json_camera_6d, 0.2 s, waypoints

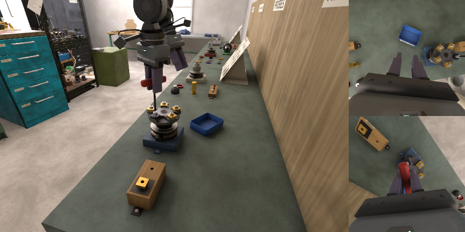R -60 -88 546, -1 87 50, -63 -39 67, 21. L 30 -202 736, 40 90 19, -57 41 -72, 30. Base. Camera 424, 1 -87 -50
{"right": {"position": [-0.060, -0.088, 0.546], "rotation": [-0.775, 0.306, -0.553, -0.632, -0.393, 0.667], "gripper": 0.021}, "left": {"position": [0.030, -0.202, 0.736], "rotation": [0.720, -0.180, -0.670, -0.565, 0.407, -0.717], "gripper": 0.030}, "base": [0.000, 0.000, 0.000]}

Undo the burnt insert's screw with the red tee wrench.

{"right": {"position": [-0.061, -0.083, 0.548], "rotation": [-0.827, 0.271, -0.493, -0.562, -0.414, 0.716], "gripper": 0.000}, "left": {"position": [0.030, -0.202, 0.736], "rotation": [0.720, -0.180, -0.670, -0.565, 0.407, -0.717], "gripper": 0.030}, "base": [0.000, 0.000, 0.000]}
